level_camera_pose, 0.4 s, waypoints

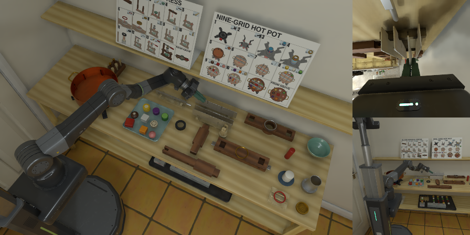R 150 1242 899, 76 53 -37, 44 0 90, 2. Base. Camera 1336, 0 85 53, 100 0 0
R538811475576553463544500590002 B500500500

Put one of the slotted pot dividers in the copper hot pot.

R522803477576550459548500588000
